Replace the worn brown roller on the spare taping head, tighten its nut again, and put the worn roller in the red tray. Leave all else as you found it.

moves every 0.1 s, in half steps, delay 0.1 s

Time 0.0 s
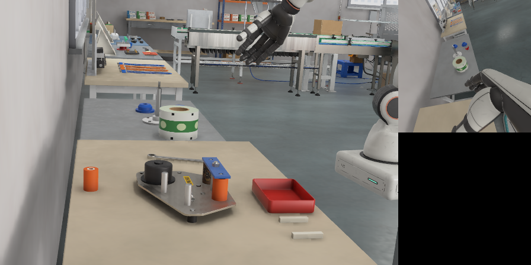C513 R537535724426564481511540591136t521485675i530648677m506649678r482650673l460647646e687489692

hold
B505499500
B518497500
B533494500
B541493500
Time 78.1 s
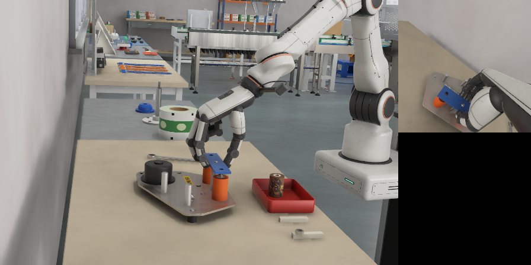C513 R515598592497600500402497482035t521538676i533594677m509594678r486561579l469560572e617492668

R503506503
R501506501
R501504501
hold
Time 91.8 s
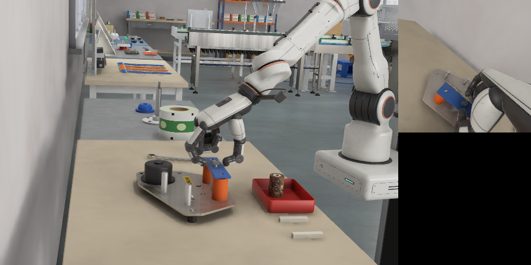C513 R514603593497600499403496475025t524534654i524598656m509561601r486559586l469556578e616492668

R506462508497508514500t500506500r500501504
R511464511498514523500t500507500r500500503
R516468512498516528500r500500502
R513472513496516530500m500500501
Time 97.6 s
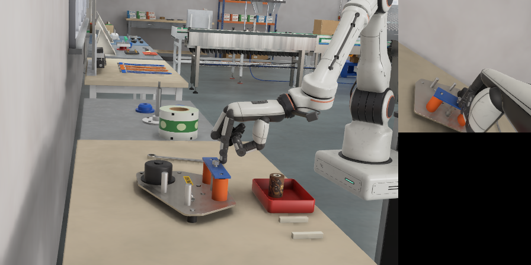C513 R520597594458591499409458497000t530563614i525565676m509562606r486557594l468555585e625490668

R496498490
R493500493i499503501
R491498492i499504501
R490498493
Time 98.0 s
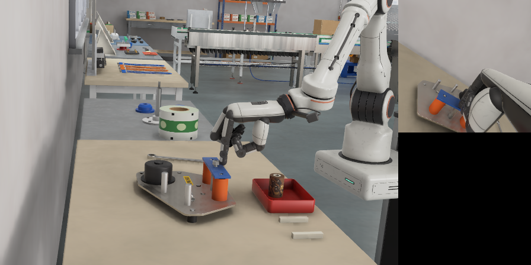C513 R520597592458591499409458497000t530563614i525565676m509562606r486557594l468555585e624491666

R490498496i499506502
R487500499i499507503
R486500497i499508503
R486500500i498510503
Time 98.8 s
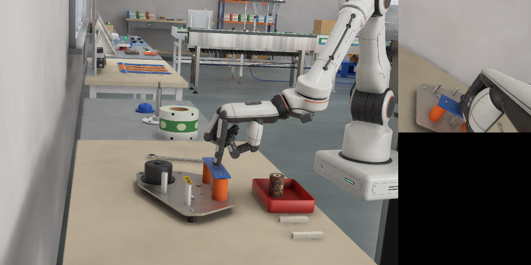C513 R515597589458591498409458497000t530562614i525565676m509562606r486557594l468555585e622492664

R492500517
R495500520i498508502
R499502521i498508502
R503502520i498507502
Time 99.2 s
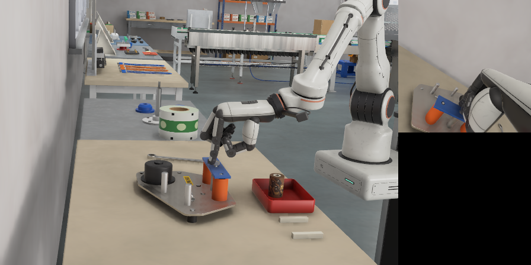C513 R513596590458591498409458497000t530563614i524569677m509562606r486557594l468555585e621492664

R506500517
R506500514i499502500
R507498513
R507498513i500498499
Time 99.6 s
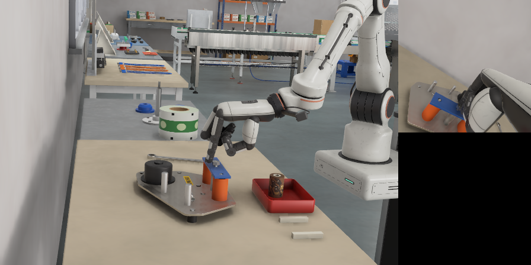C513 R514597593458591499409458497000t530563614i523575679m509562606r486557594l468555585e622491666

R509500511i500498499
R511500508i500498499
R514500505i500497499
R516498504i500497499
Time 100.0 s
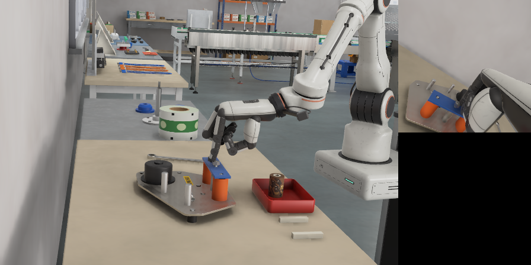C513 R515597595458591499409458497000t530563614i524572678m509562606r486557594l468555585e623490667

R514500503i500496499
R514500500i500498499
R514500497i500498499
R511498494
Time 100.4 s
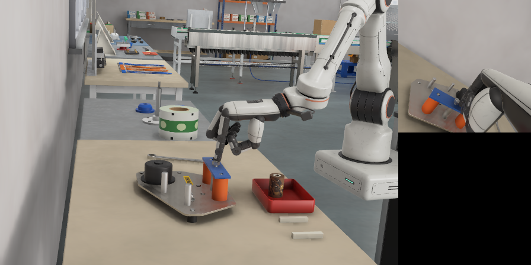C513 R517597596458591499409458497000t530563614i524569677m509562606r486557594l468555585e625490668

R508498491
R507498490
R504498490
R500498489
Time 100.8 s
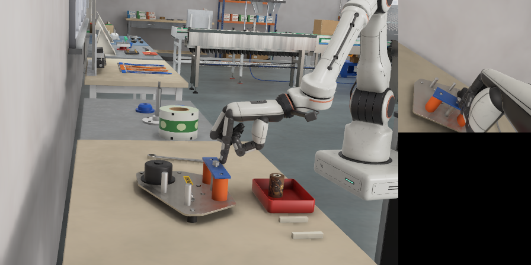C513 R520597595458591499409458497000t530562614i525565676m509562606r486557594l468555585e625490668

R498498487i499503501
R496498490i499504501
R496498493
R493498493
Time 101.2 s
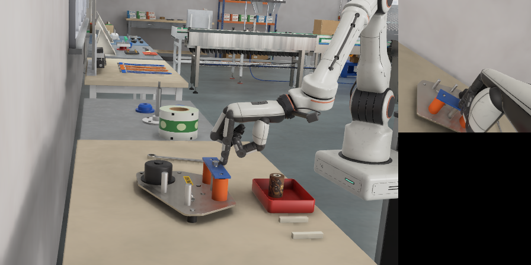C513 R520597592458591499409458497000t530562614i525564676m509562606r486557594l468555585e624490666

R491498494i499505502
R490498496
R489498497
R486500497i498508503
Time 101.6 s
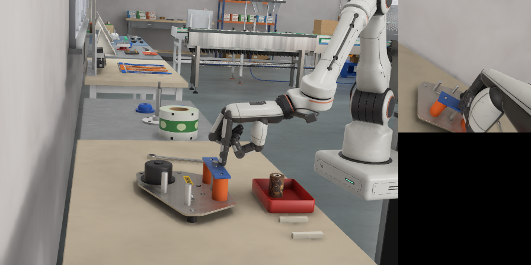C513 R518597590458591499409458497000t530562614i525562675m509562606r486557594l468555585e623491665

R486500500i498509503
R486500506i498511504
R486498509
R486498512i498510503
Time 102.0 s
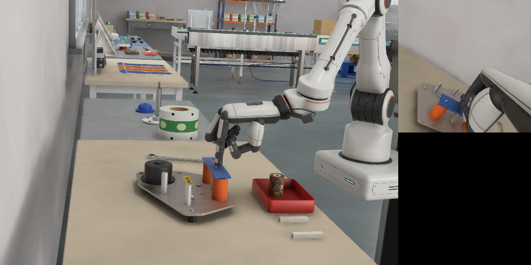C513 R516597589458591499409458497000t530563614i525565676m509562606r486557594l468555585e622492664

R489500514i498508502
R492500514
R496500513i499503501
R500500514
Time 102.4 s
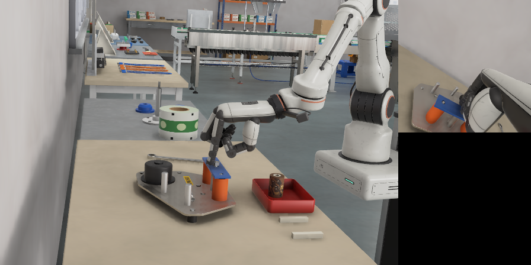C513 R514597590458591499409458497000t530563614i524572678m509562606r486557594l468555585e621492664

R502498516i500501500
R503496514i500501500
R504498513i499500500
R506498511i500498500
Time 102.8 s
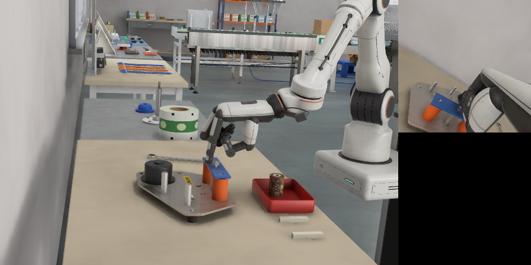C513 R513597593458591499409458497000t530563614i523575679m509562606r486557594l468555585e622491665

R507498513i501496499
R509498511i500497499
R510500510i501496499
R513498507i501495499
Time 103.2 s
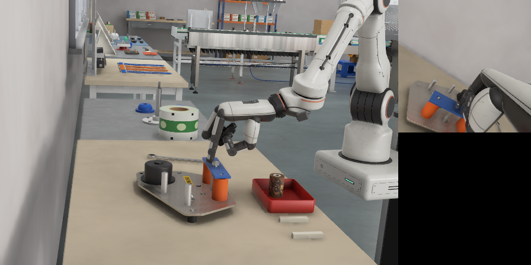C513 R514597595458591499409458497000t530563614i523575679m509562606r486557594l468555585e623491667

R513498507i501493498
R513498504i501492498
R513500501i501492497
R513500498i502490497
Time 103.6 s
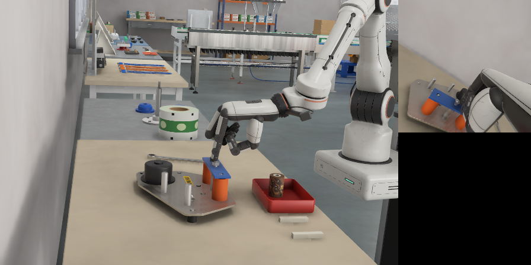C513 R516597596458591499409458497000t530563614i523574679m509562606r486557594l468555585e624490668

R513500496i502490497
R510498493
R508498491i500498499
R506498491i499503501
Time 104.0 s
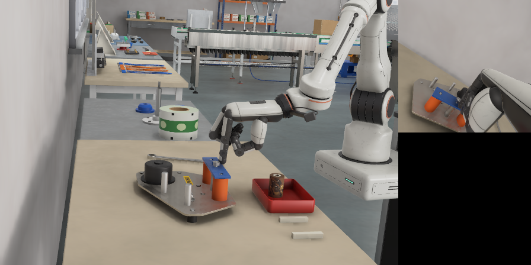C513 R519597595458591499409458497000t530563614i526563675m509562606r486557594l468555585e625490668

R501498493
R500498492i499505502
R498500490i500502501
R496500493i500503501
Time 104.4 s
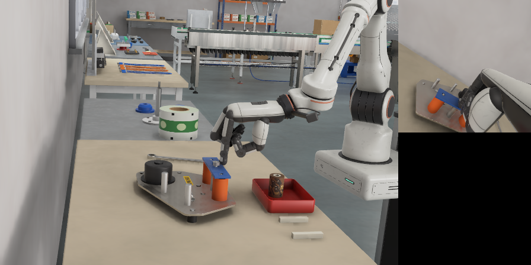C513 R520597593458591499409458497000t530563614i525564676m509562606r486557594l468555585e625490667

R493498493i499505502
R491498492
R490498493
R489498497i499508503
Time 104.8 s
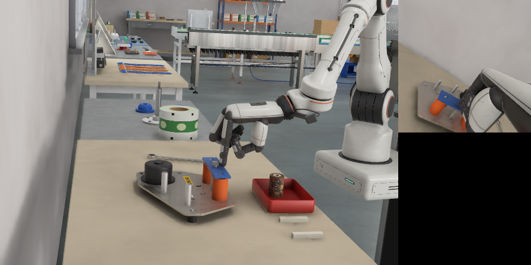C513 R519597591458591499409458497000t530563614i525563675m509562606r486557594l468555585e624491665

R487498499
R486498500i498510503
R485498504i498512504
R485498507i498511503
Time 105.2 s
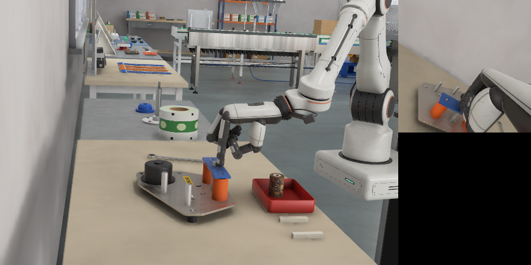C513 R517597589458591499409458497000t530563614i525564675m509562606r486557594l468555585e622492664

R487500510i498510503
R490500513i499504501
R493500513
R495500514i499503501
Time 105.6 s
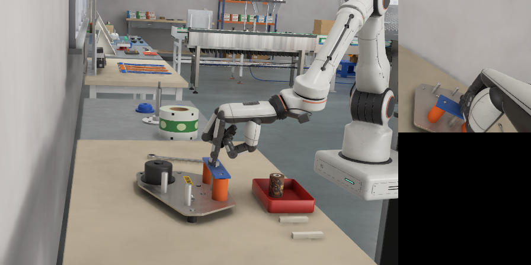C513 R514597589458591499409458497000t530563614i524571678m509562606r486557594l468555585e621492664

R497500514i499501500
R502498516i500499500
R503498514i499501500
R504498513i501494498
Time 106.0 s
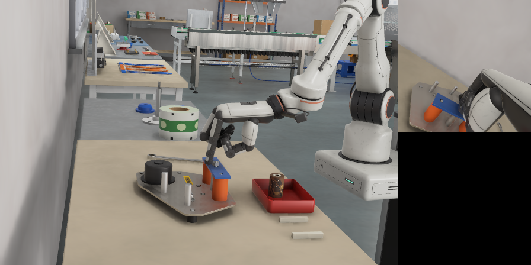C513 R513597592458591499409458497000t530563614i523574679m509562606r486557594l468555585e621492665

R506498511
R507498513i501491497
R510498513i501491497
R511500511i501490497
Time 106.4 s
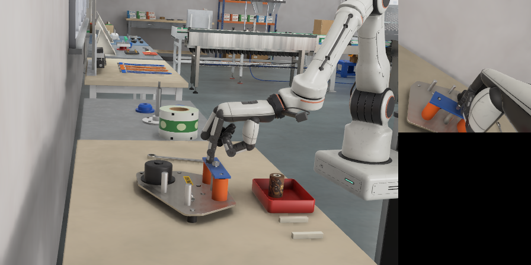C513 R514597594458591499409458497000t530563614i523573678m509562606r486557594l468555585e622491666

R513500507
R514500505i501492497
R516500504i501494498
R517500500i501495498
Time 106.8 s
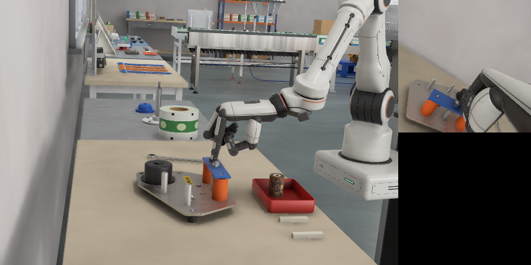C513 R516597596458591499409458497000t530563614i524570677m509562606r486557594l468555585e624490668

R514500497
R511498497
R508498494
R508498491
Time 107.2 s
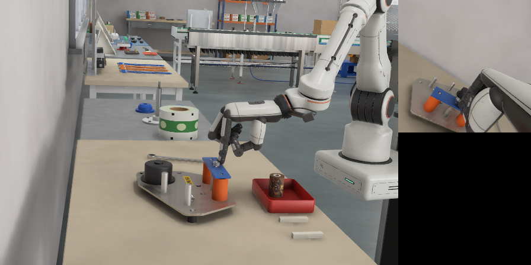C513 R518597596458591499409458497000t530562614i525564675m509562606r486557594l468555585e625490668

R507500490
R503498489i499502501
R500498492
R500498492
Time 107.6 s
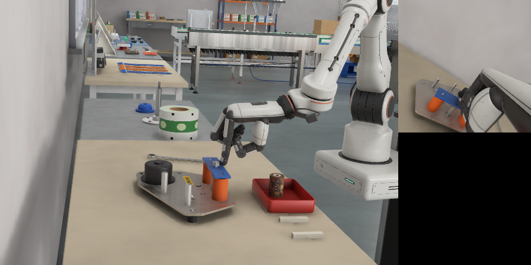C513 R520597593458591499409458497000t530562614i525564675m509562606r486557594l468555585e625490667

R497500492i499503501
R494498492i499504501
R493498493i499505502
R491498494
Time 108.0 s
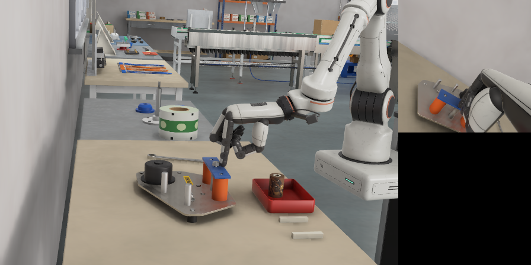C513 R519597591458591499409458497000t530562614i525564675m509562606r486557594l468555585e624491665

R490498496
R489498497i499508503
R486500497
R484500502i498510504
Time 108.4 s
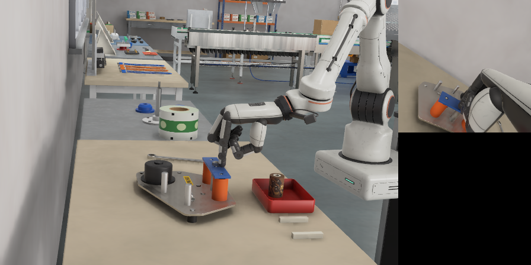C513 R518597589458591499409458497000t530563614i526562674m509562606r486557594l468555585e623491664

R485498507i498512504
R487498510
R489500511i498510503
R490500513i498506501
